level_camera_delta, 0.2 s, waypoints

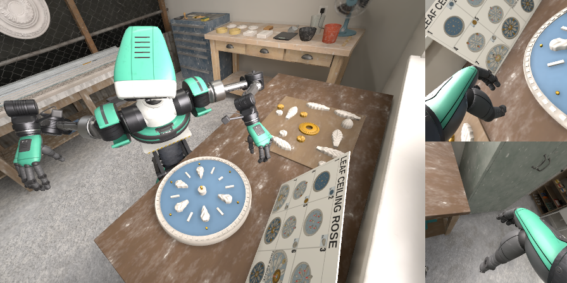R -591 466 407, 1 100 2, 12 2 -99, 96, tips 15 -12 123, 21 106 124, 4 107 126, -12 107 121, -28 104 102. L 121 592 535, -1 100 0, -51 0 86, 42, tips 15 -19 124, 24 -76 125, 7 -76 125, -10 -41 66, -22 -39 59. Base. Camera 1486, -7 68 73, 99 10 0

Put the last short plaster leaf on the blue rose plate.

R500500500t500500500i500500500m500500500r500500500l500499500 L504501499500497500499t500500500i500500500m500500500r500500499l500500500 B500500500
